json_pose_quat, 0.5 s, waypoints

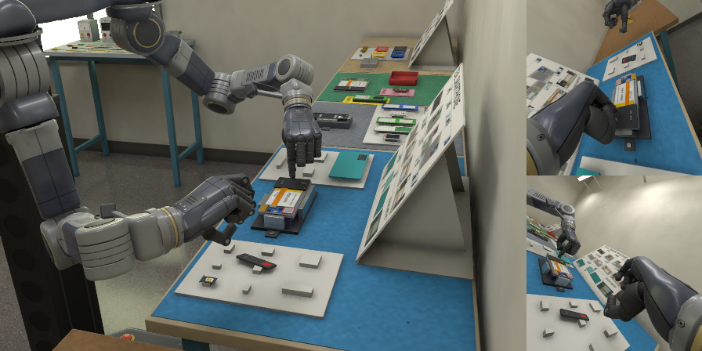R 477 -210 121, 43 64 -64, 36 53 77, 18, tips 17 24 107, 17 70 108, 6 44 74, -10 40 66, -22 39 59. L 476 105 63, 3 -20 -98, -36 91 -19, 0, tips 21 -44 80, 17 -47 124, 6 -43 74, -10 -40 66, -22 -39 60. Base. Camera 749 -922 528, -29 87 -40, 95 30 -4
{"right": {"position": [0.477, -0.210, 0.121], "rotation": [0.121, 0.265, 0.866, 0.406], "gripper": 0.018, "thumb": [0.017, 0.024, 0.107], "index": [0.017, 0.070, 0.108], "middle": [0.006, 0.044, 0.074], "ring": [-0.010, 0.040, 0.066], "little": [-0.022, 0.039, 0.059]}, "left": {"position": [0.476, 0.105, 0.063], "rotation": [0.005, 0.185, -0.978, 0.100], "gripper": 0.000, "thumb": [0.021, -0.044, 0.080], "index": [0.017, -0.047, 0.124], "middle": [0.006, -0.043, 0.074], "ring": [-0.010, -0.040, 0.066], "little": [-0.022, -0.039, 0.060]}, "base": [0.000, 0.000, 0.000]}

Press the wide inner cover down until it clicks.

{"right": {"position": [0.477, -0.211, 0.121], "rotation": [0.120, 0.264, 0.867, 0.404], "index": [0.017, 0.069, 0.108], "little": [-0.021, 0.039, 0.059]}, "left": {"position": [0.475, 0.105, 0.052], "rotation": [0.000, 0.261, -0.950, 0.171], "index": [0.017, -0.048, 0.124], "ring": [-0.010, -0.040, 0.067]}}
